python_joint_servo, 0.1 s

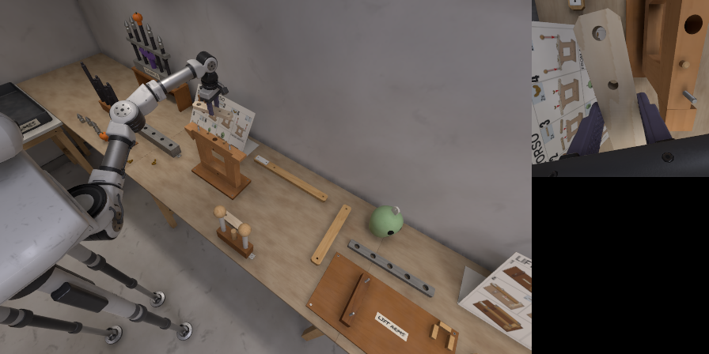R joints -41 110 93 51 72 100 65, 870 165 345, 0 -1 -100, -97 -25 1, 39. Torso joints 675. Base. Camera 271 -573 1050, 50 35 -79, 62 -78 5
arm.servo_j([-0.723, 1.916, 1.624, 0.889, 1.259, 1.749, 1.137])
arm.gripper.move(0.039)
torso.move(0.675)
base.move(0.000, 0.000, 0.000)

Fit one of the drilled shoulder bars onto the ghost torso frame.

arm.servo_j([-0.721, 1.916, 1.624, 0.887, 1.259, 1.750, 1.138])
arm.gripper.move(0.000)
base.move(-0.002, 0.012, -0.002)
